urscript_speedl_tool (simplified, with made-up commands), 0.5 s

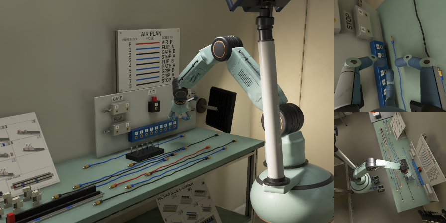R 68 519 2230, 2 72 69, -2 69 -72, 22, tips 0 -19 132, 17 10 132, -17 10 133. Base. Camera 659, 0 21 98, 100 -1 0

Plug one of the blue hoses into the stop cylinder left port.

speedl(in_tool([0.000, 0.000, 0.000, 0.00, 0.00, 0.00]), a=5)
rq_move(214)
set_thumb([0.000, 0.000, 0.000])
set_index([0.000, 0.000, 0.000])
set_middle([0.000, 0.000, 0.000])
set_base([0.072, -0.054, -0.166])
